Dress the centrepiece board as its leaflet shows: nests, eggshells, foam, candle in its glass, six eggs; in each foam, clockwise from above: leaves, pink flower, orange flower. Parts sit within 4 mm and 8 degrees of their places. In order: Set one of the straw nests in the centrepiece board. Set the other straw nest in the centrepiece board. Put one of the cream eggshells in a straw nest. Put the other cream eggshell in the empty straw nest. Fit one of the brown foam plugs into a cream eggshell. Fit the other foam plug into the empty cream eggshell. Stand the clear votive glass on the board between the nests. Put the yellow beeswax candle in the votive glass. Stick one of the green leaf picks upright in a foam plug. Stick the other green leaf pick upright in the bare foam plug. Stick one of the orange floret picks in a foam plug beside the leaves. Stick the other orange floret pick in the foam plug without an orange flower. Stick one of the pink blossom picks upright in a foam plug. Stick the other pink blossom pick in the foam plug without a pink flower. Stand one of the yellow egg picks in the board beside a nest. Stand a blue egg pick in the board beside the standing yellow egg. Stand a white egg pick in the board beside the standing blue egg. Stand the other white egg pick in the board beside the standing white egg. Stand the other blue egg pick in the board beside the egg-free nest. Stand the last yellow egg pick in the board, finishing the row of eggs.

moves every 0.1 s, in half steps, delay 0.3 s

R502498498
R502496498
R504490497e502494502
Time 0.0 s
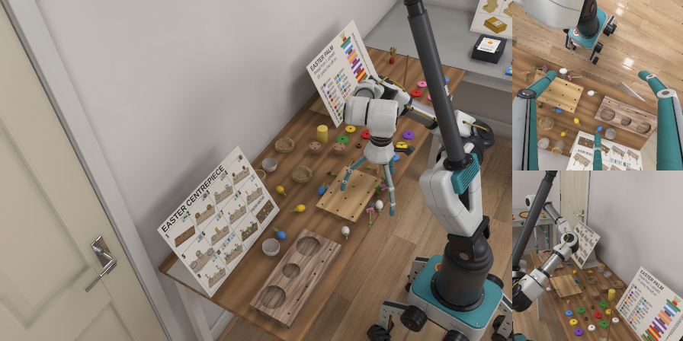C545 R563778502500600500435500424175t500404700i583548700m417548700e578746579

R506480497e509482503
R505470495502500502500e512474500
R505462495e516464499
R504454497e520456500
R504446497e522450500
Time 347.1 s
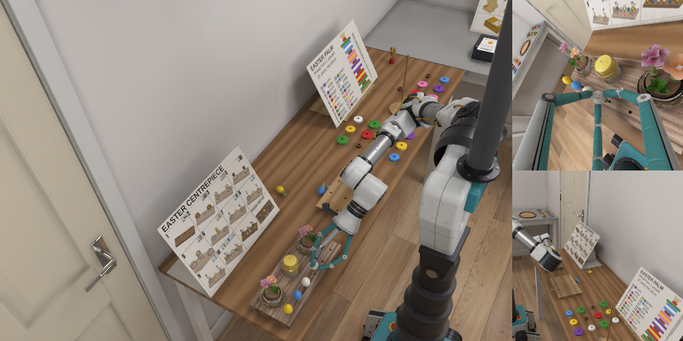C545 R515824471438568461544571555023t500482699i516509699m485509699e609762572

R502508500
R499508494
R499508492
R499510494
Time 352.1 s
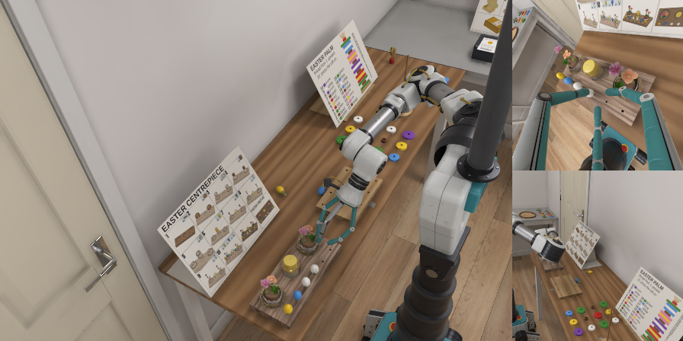C545 R522812492452581467548556567038t500474700i522513700m478513700e612736583

R488492604530470452500
R488494604528470450500
R488498604526470449500
R488502606526470449500
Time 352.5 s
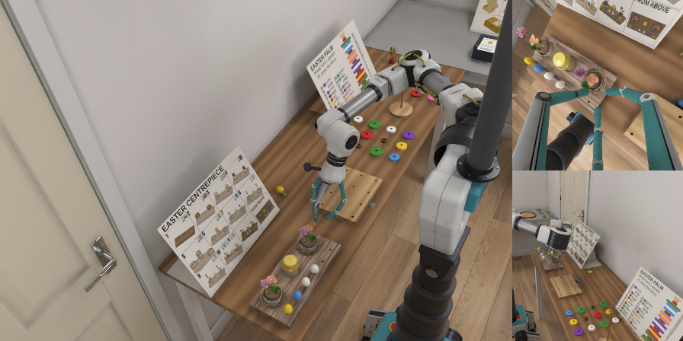C545 R522811516485597480547524585039t500474699i522513700m477513699e601726584

R488506606522472449500
R488512608520472452500
R489526610516474454500
R492540605515476457500
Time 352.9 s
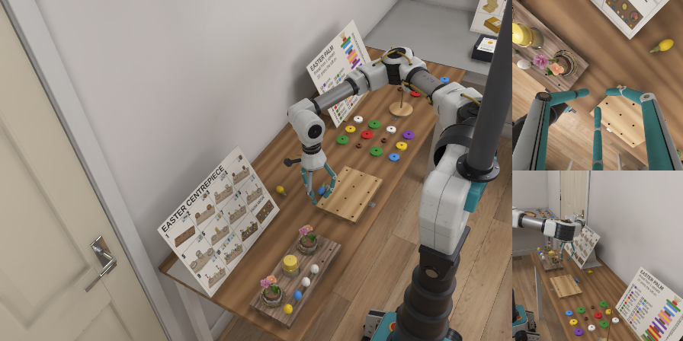C545 R522812534515599493535501593039t500474699i522513700m477513699e586722579

R501558589512482463500
R511568565509486472500
R521562539507490484500
R524548518505494493500
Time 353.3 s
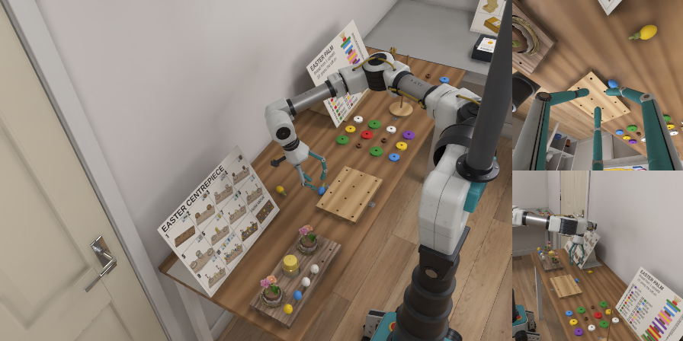C545 R522817554542590506518485597039t500474699i522513700m477513699e572724572

R517528505
hold
hold
hold
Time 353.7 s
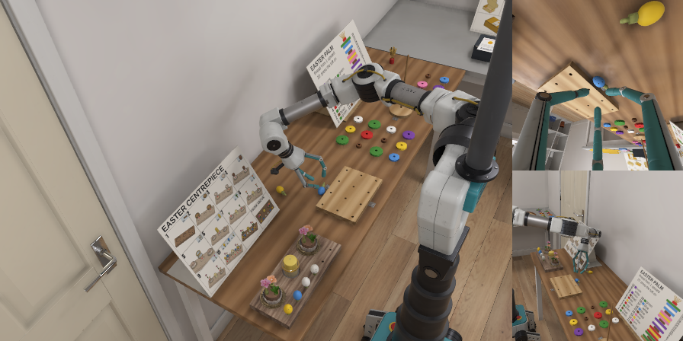C545 R526827562551585511511480597039t500474699i522513700m477513699e569729569

hold
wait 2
R497514494500498500500
R495530493500496500500
R497544492500494500500
